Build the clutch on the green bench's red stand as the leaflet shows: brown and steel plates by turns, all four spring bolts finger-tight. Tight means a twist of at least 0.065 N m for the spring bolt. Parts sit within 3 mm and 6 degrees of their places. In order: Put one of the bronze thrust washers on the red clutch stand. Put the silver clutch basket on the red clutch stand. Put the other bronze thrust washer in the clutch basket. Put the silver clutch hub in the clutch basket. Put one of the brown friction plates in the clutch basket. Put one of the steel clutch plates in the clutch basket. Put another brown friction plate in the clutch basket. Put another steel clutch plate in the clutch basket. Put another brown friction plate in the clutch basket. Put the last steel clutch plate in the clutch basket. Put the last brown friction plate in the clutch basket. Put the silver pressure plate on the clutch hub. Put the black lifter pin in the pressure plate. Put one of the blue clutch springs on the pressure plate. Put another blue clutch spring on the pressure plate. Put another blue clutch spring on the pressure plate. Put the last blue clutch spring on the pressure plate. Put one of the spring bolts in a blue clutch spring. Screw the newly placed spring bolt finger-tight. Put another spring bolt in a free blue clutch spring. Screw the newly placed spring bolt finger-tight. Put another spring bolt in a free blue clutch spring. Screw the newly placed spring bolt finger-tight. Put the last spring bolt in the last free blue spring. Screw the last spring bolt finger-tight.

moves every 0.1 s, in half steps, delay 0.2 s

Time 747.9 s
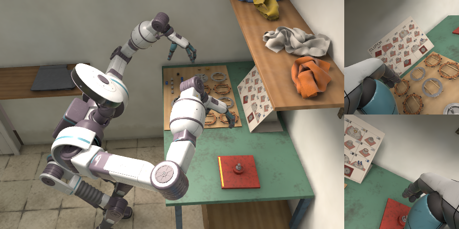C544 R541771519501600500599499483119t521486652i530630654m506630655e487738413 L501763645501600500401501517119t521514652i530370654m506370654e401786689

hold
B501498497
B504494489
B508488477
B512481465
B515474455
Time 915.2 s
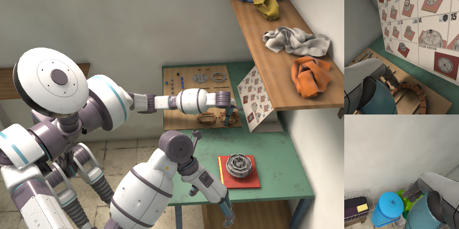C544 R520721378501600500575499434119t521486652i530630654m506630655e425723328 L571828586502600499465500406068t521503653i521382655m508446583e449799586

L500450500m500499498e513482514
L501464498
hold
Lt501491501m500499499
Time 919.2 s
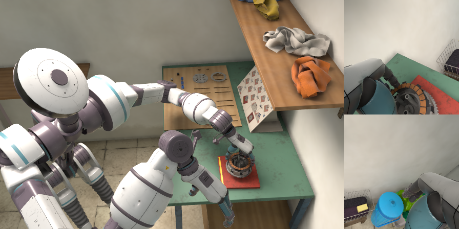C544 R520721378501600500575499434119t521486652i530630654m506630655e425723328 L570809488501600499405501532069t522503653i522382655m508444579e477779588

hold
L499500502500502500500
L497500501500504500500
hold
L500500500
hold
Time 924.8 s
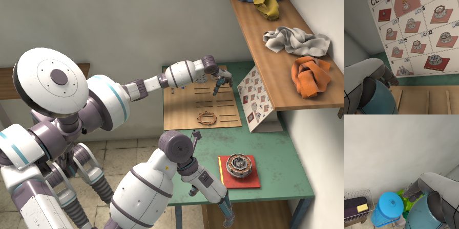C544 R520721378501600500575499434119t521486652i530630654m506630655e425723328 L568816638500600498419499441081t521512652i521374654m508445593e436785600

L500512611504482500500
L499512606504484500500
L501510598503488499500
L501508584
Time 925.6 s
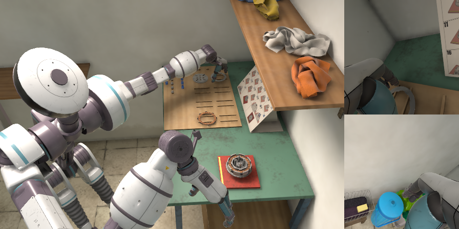C544 R520721378501600500575499434119t521486652i530630654m506630655e425723328 L567821679500600498431499427081t521512652i521374654m508445593e450775603

L503502520
L502500510
hold
L500500500
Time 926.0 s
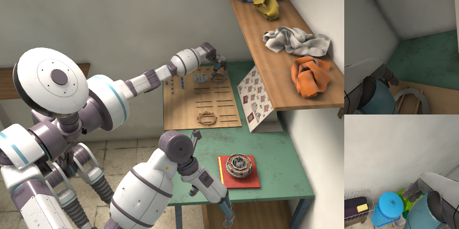C544 R520721378501600500575499434119t521486652i530630654m506630655e425723328 L567822686501600499431500427081t521512652i521374654m508445593e454772604

hold
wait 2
L498508499
L498518499501498498500
L498526499
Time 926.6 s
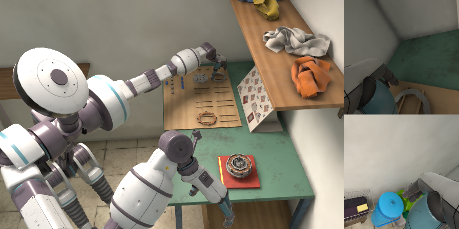C544 R520721378501600500575499434119t521486652i530630654m506630655e425723328 L567822687501600500431500427081t521512652i521374654m508445593e454771604

L498528499
L498524499
L498518499
L500510500
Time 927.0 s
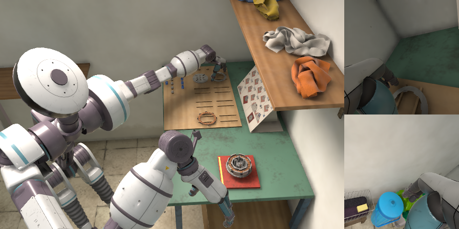C544 R520721378501600500575499434119t521486652i530630654m506630655e425723328 L567826687501600500432501427081t521512652i521374654m508445593e454773603

L500506500
hold
hold
Lt500493501i500504501
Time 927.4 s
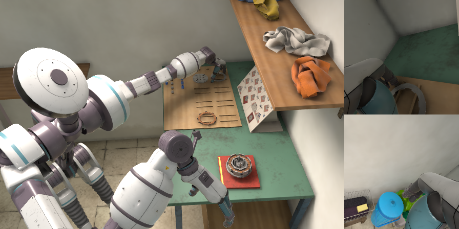C544 R520721378501600500575499434119t521486652i530630654m506630655e425723328 L567829687502600500432501427082t521512652i521374654m508445593e454774603

Lt500490501i500507501
Lt500487501i500510501
Lt500494500i500509499
L499506502500500500500t500499501i500501500
Lt500496501m500500498
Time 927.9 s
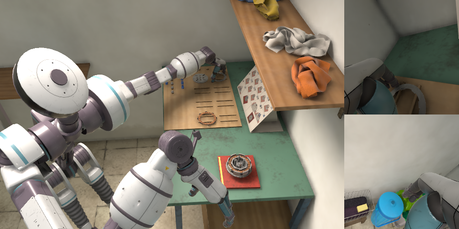C544 R520721378501600500575499434119t521486652i530630654m506630655e425723328 L567829687502600500432501427070t521504653i521381656m508445593e454774603

Lt500492501i500503502m500501496
Lt500492501i501505502
Lt500492501i501506501m500500496
Lt500492501i501507501m500500496
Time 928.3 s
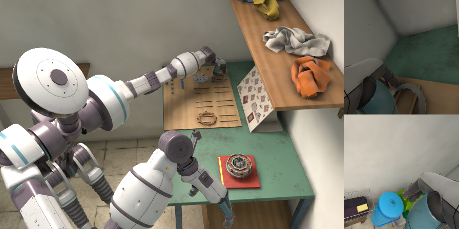C544 R520721378501600500575499434119t521486652i530630654m506630655e425723328 L567828687502600500432501427070t521503653i521380655m508446591e454774603

Lm500500496
L499504502m500500496
L499502502m500500496
L500500500
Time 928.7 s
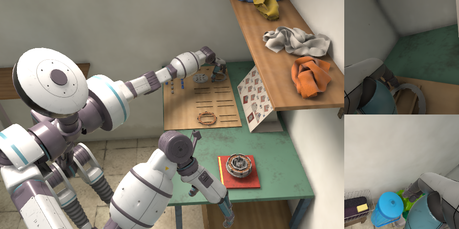C544 R520721378501600500575499434119t521486652i530630654m506630655e425723328 L567828687502600500432501427068t521502653i521381655m508446586e454774603

L500498500m500500496
L500494500
L500486500
L500476500m500498498
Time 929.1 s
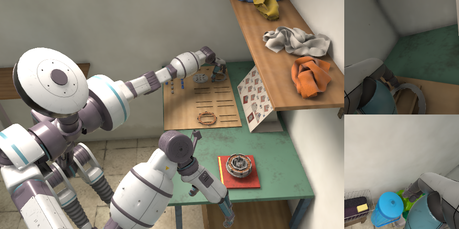C544 R520721378501600500575499434119t521486652i530630654m506630655e425723328 L567828687502600500432501427068t521502653i522381655m509446582e453774603

L500466500
L500454500
L502458501
L502476501
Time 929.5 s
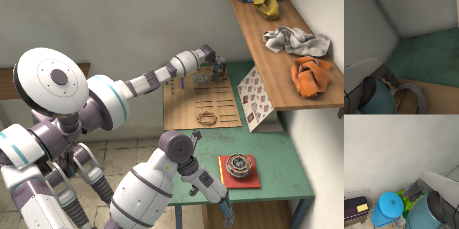C544 R520721378501600500575499434119t521486652i530630654m506630655e425723328 L567824687502600500432501427069t521502653i522381655m508444579e453773604

hold
hold
hold
hold
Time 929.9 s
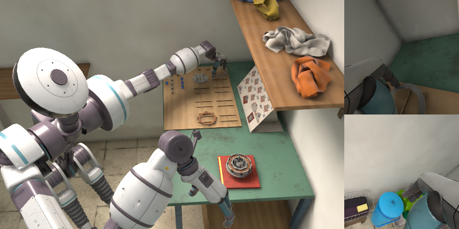C544 R520721378501600500575499434119t521486652i530630654m506630655e425723328 L567819687502600500432501427069t521502653i522381655m508444578e452771605

L499498488
L500496475
L499494454500502500500
L502492436500506500500
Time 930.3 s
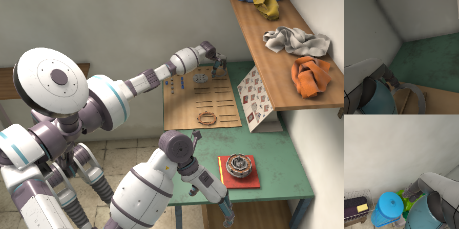C544 R520721378501600500575499434119t521486652i530630654m506630655e425723328 L567819686502600500432501427069t521502653i522381655m508444578e452772604

L502492415500512500500e456524497
L503488400500516500500
L500488392500520500500
L500488387497522501500
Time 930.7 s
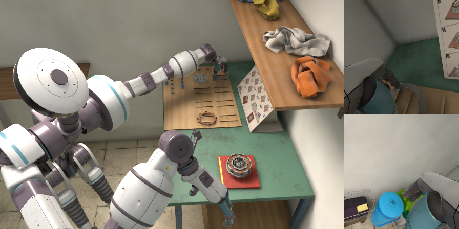C544 R520721378501600500575499434119t521486652i530630654m506630655e425723328 L567817674502600501429502430069t521502653i522381655m508444578e445777604

L501488386497526501500t501492501i499507501
L503488386497526501500
L502488388497528501500
L503488386497530501500
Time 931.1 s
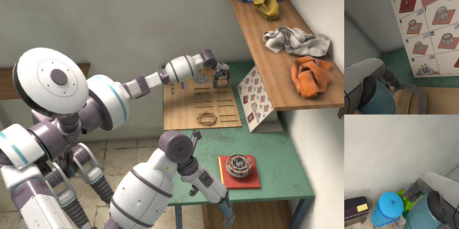C544 R520721378501600500575499434119t521486652i530630654m506630655e425723328 L567815651502600502419503441069t521502653i522381655m508444578e437782602

L500488387499530502500
L501488386497530501500
L503486386497532501500
L503488386497532501500
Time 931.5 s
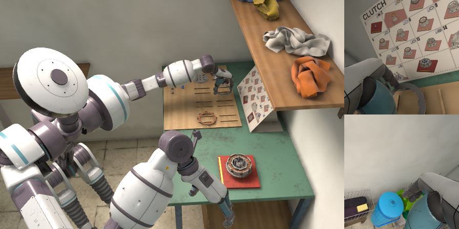C544 R520721378501600500575499434119t521486652i530630654m506630655e425723328 L568813628502600502409503458069t522502653i521381655m508444578e432785601

L503488386499534502500
L503488386497534501500e502494505
L503486386497534501500
L500486387497534501500
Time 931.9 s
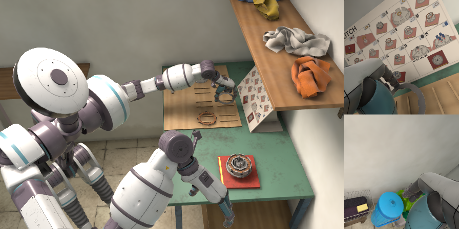C544 R520721378501600500575499434119t521486652i530630654m506630655e425723328 L568810605502600502402503479069t522502653i521381655m508444578e430786600

L501486386500534500500
L503488386500534500500
L504488385497534501500
L503488386497532501500
